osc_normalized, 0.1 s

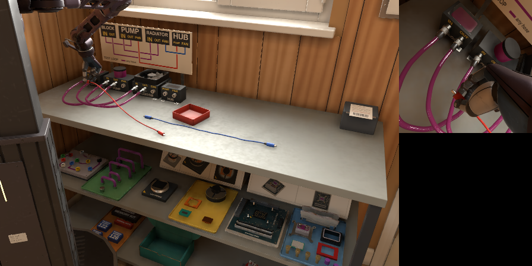R 476 -213 86, -31 28 -91, 67 -61 -42, 6, tips 16 29 104, 20 49 105, 4 47 104, -9 36 47, -18 35 43. Base. Camera -996 -315 592, 85 -23 -48, -25 -97 2

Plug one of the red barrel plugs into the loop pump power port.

[0.007, -0.003, -0.005, 0.000, 0.000, 0.000, 1.00, 0.000, 0.000, 0.000, 0.000, 0.000, 0.000, 0.000, 0.000, 0.000, 0.000, 0.000, 0.000, 0.000, 0.000, 0.000, 0.000, 0.000, 0.000]
